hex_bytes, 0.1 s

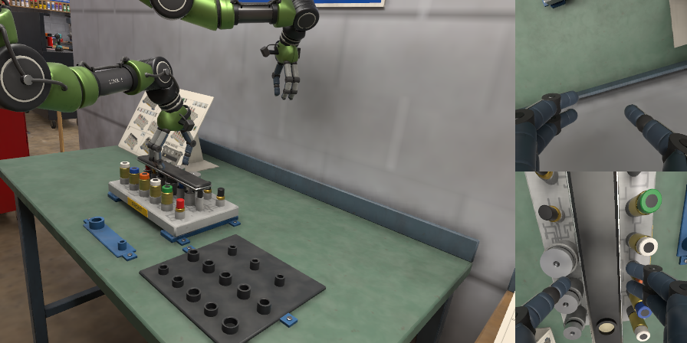R -202 311 954, -4 100 -2, -70 -5 -72, 63, tips 0 -44 146, 12 36 147, -12 36 147. L 87 128 1150, 0 100 0, -39 0 92, 53, tips 0 36 146, 12 -34 147, -12 -34 147. Base. Camera 440, 3 32 95, 100 -9 0

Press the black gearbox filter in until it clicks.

80080080080080080089F800800800800800800800800800800800800800800800934800800800800800800800800800800800800
